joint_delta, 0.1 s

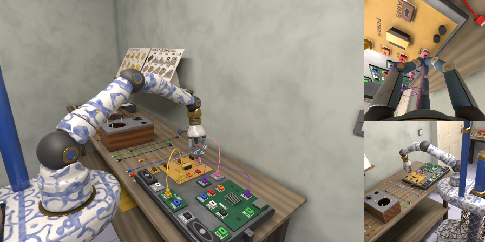R joints -23 55 -26 69 9 62 6, 634 33 103, -1 -23 -97, 100 -7 0, 1, tips 0 -9 147, 8 5 147, -6 4 145. Torso joints 564. Base. Camera 17 -637 588, 57 75 -33, 80 -60 2

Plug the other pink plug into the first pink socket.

R544508528464528539469499t500501499i499499499m500499499
